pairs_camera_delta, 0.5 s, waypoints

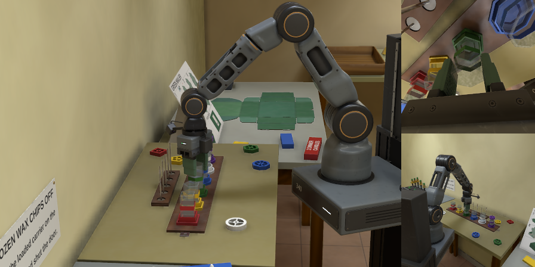R -14 96 1860, 3 95 31, 60 -27 76, 40. Base. Camera 758, -3 -95 -31

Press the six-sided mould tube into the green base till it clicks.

position x=+0 y=+4 z=+1 rotation rx=+0.0 ry=-0.3 rz=-0.2 grip=+14 | base forward=+0 left=+0 turn_left=+0.0
